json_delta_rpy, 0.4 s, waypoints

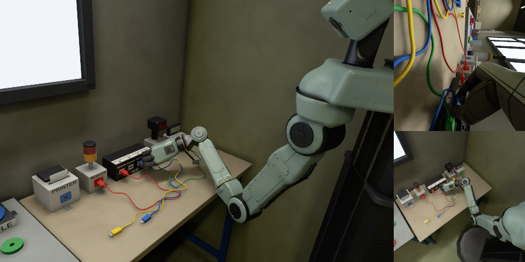R 639 -259 48, 79 -22 -57, 33 94 10, 3, tips 18 41 148, 22 72 149, 8 54 76, -14 52 67. Base. Camera 283 722 666, 14 -91 -40, -98 -19 10

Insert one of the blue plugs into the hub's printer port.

{"arm": {"position": {"x": 10.7, "y": -2.8, "z": -2.8}, "rotation": {"roll": -0.2, "pitch": 0.0, "yaw": -0.9}, "grip": 0.00, "thumb": {"thumb_x": 3.1, "thumb_y": 18.0, "thumb_z": -6.0}, "index": {"index_x": 1.6, "index_y": -16.1, "index_z": -5.5}, "middle": {"middle_x": 0.0, "middle_y": 0.1, "middle_z": 0.0}, "ring": {"ring_x": -0.8, "ring_y": -0.2, "ring_z": -0.4}}, "base": {"forward": 0.2, "left": 0.0, "turn_left": 0.0}}
